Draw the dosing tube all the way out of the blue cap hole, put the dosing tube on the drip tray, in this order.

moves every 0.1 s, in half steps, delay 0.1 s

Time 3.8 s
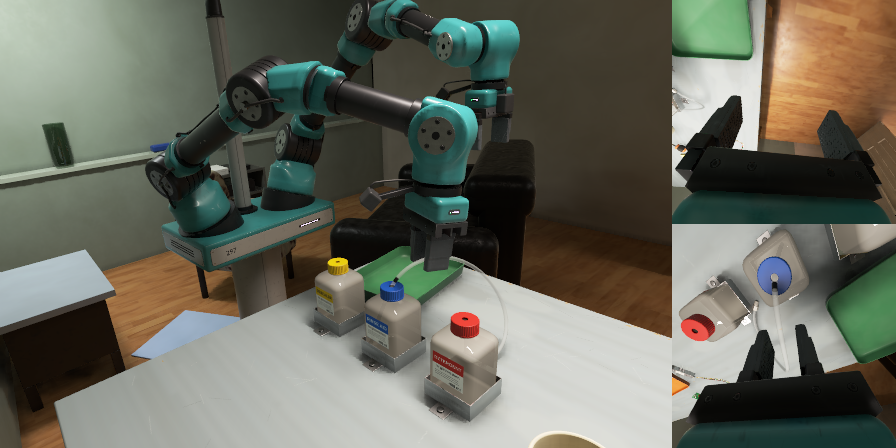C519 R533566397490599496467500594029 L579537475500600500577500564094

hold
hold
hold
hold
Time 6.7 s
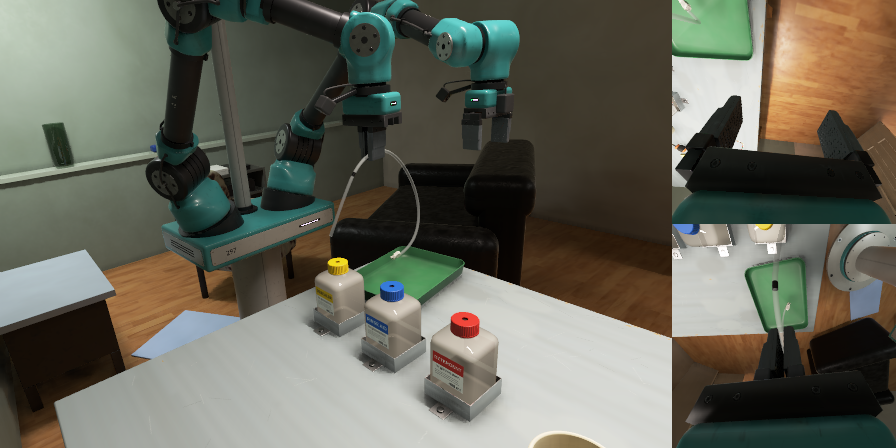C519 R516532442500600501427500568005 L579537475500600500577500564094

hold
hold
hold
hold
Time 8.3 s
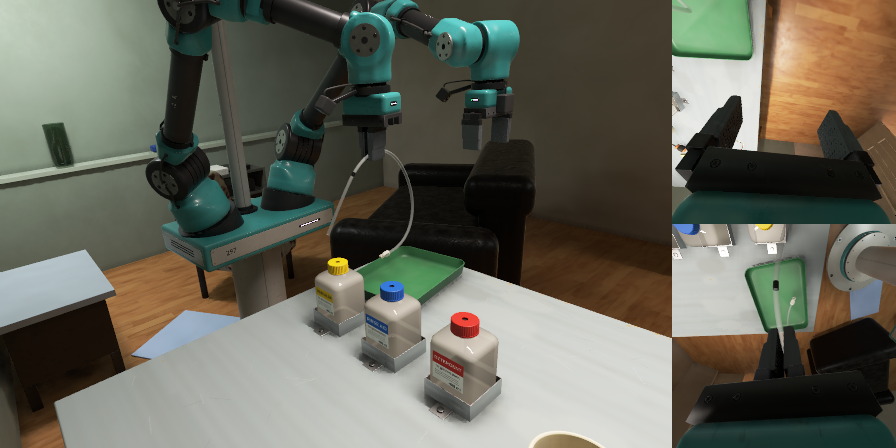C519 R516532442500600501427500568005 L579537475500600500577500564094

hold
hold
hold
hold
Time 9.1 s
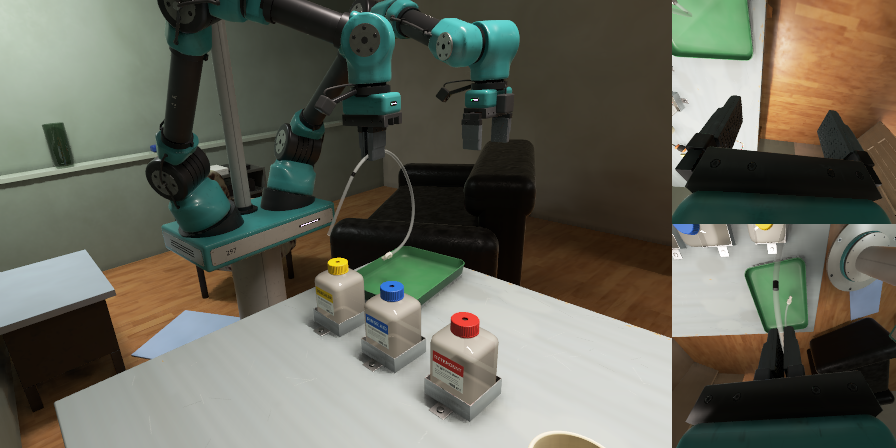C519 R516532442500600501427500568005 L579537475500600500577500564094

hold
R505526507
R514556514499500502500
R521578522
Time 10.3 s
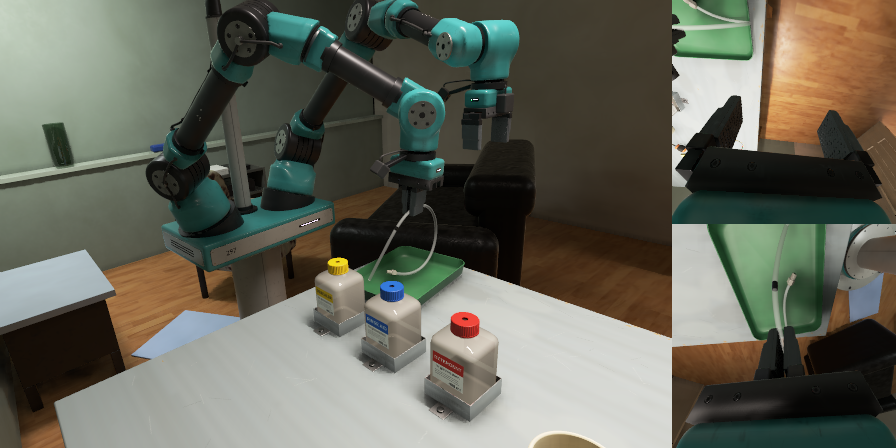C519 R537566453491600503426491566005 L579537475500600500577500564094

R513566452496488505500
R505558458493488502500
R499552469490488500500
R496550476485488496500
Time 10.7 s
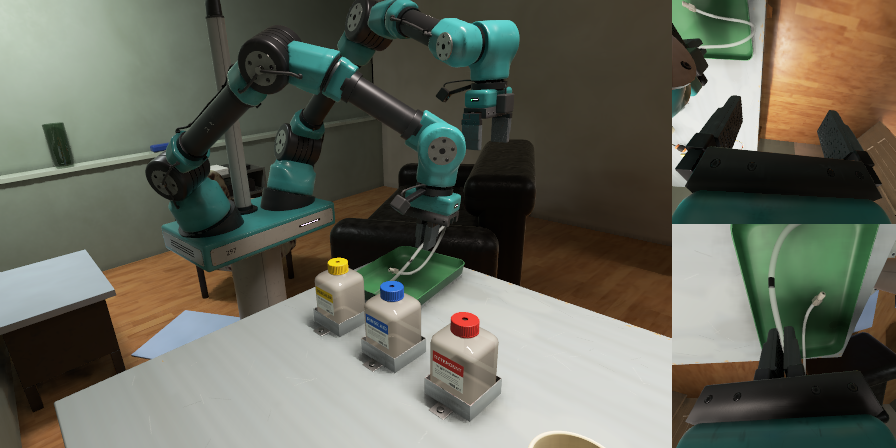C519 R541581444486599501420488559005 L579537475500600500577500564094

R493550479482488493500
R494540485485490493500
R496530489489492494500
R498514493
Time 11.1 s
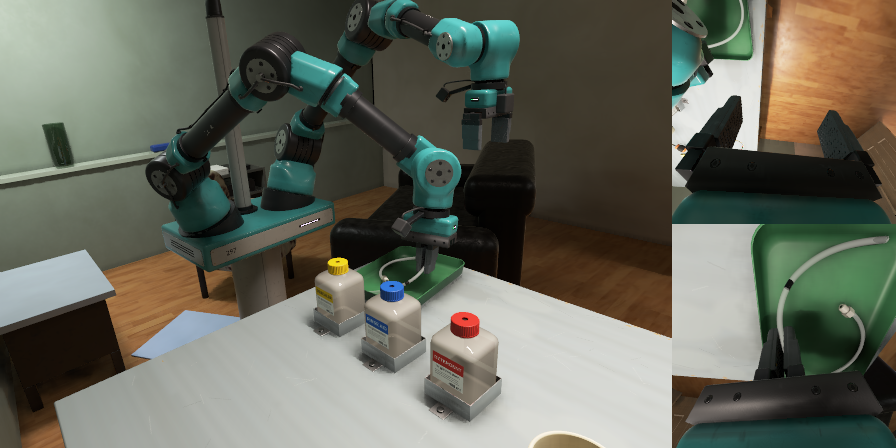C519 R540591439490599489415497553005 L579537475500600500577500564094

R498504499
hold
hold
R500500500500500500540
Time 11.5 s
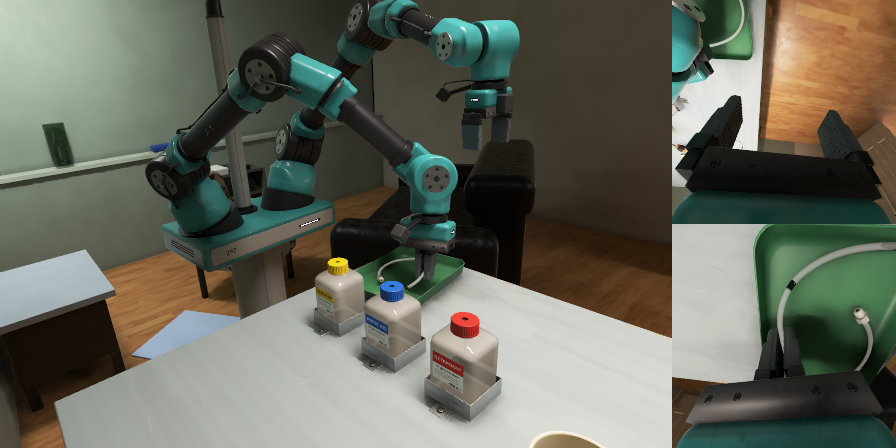C519 R539593438491599486414500552005 L579537475500600500577500564094

R500500500500500500540
R500500500500500500540
R500500500500500500538
hold
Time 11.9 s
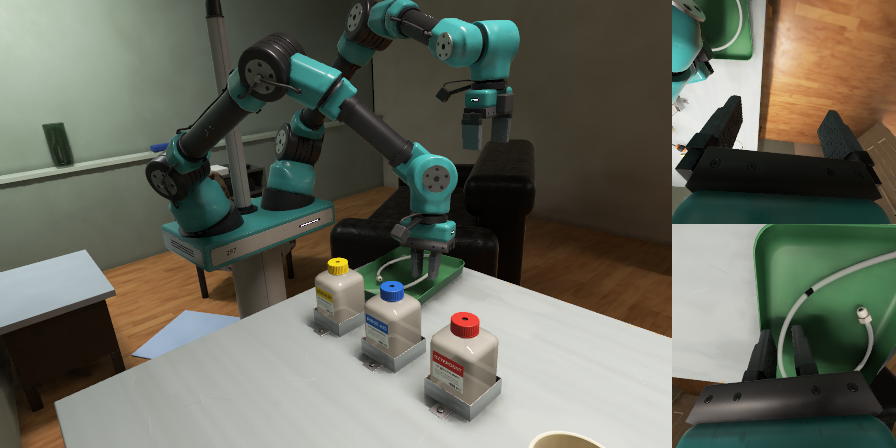C519 R539593438491599486414500552027 L579537475500600500577500564094

hold
hold
hold
R500496500
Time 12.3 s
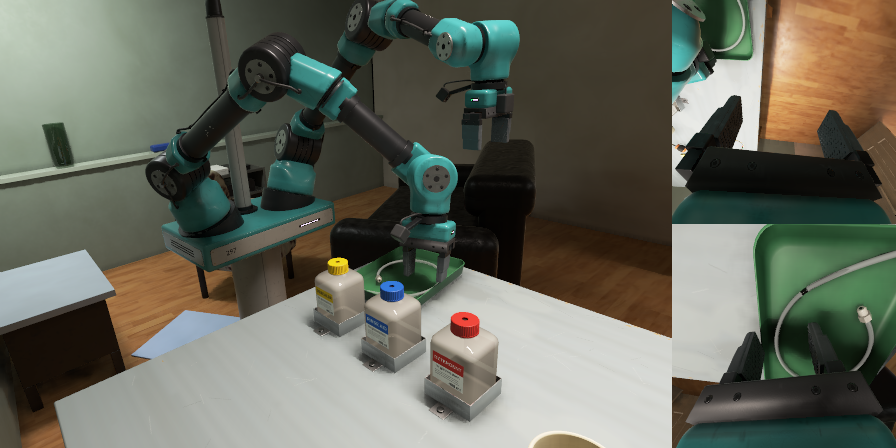C519 R539593438491599486414500552056 L579537475500600500577500564094

R500474500
R500450500
R496428505
R491416511
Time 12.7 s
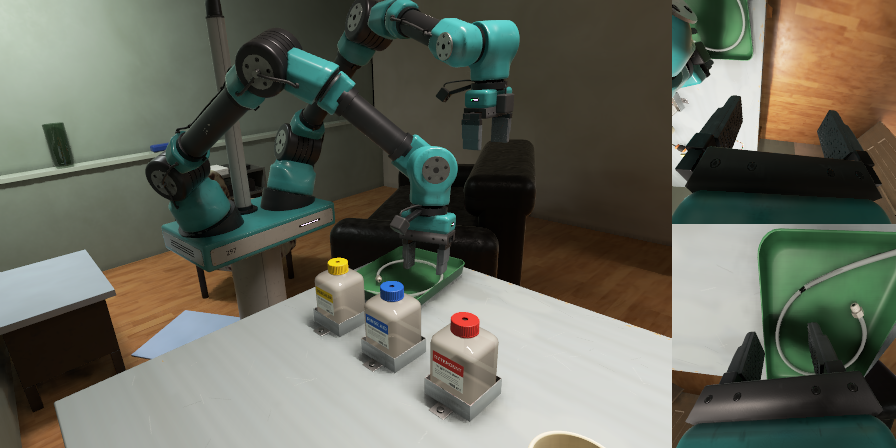C519 R539589438491599486414500552056 L579537475500600500577500564094

R487410516
R482414519
R481418521
R482428519
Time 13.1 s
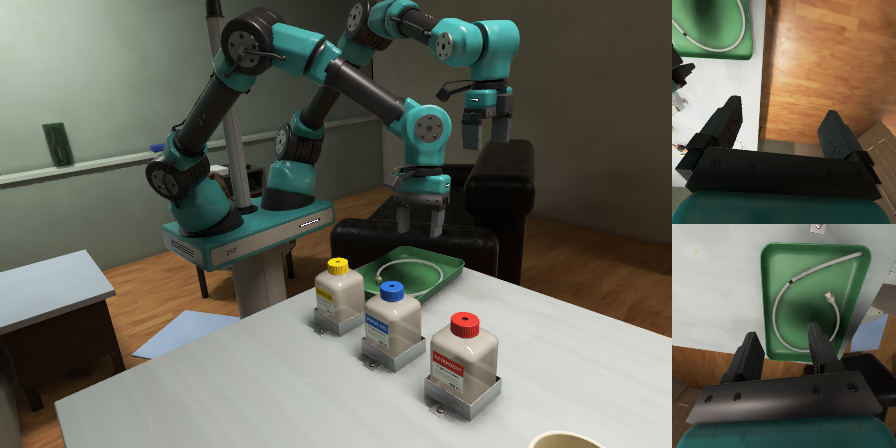C519 R536568442492599486414500552056 L579537475500600500577500564094

R489448514
R492464509
R497486503
R499496502
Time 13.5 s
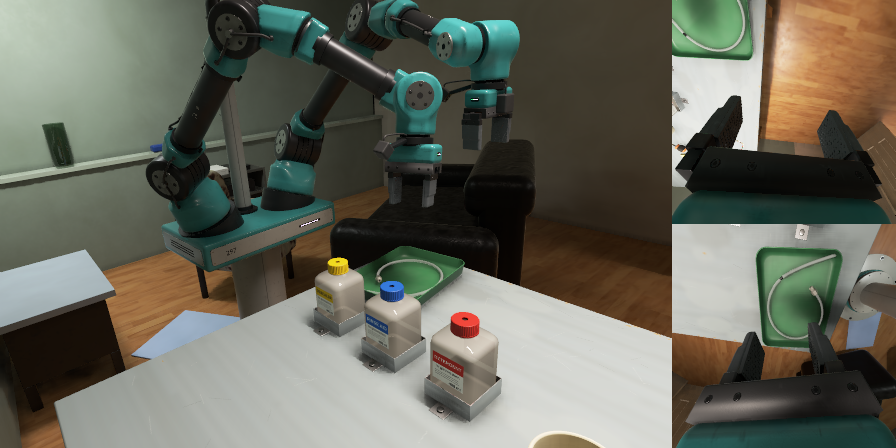C519 R534556445492599486414500552056 L579537475500600500577500564094

R500500500
hold
hold
hold
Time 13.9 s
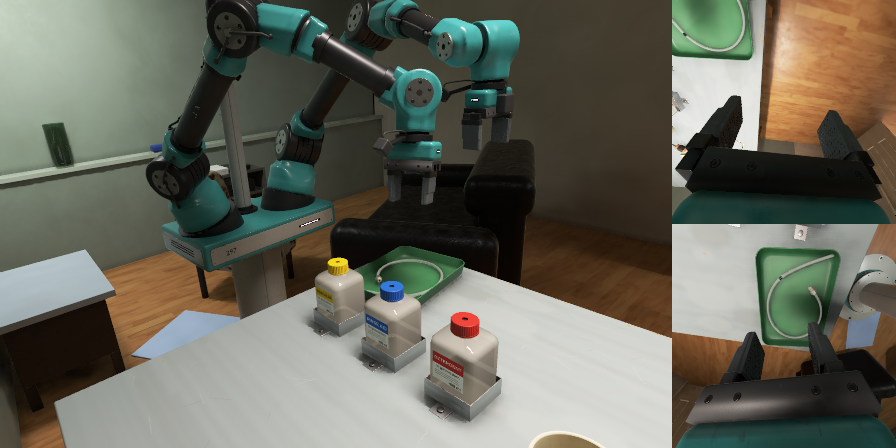C519 R534555445491599487414500552056 L579537475500600500577500564094

hold
hold
hold
hold
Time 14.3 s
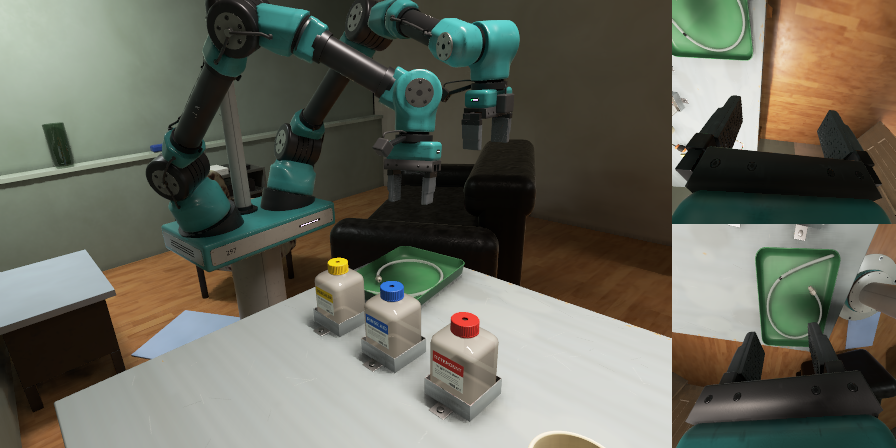C519 R534555445491599487414500552056 L579537475500600500577500564094

done
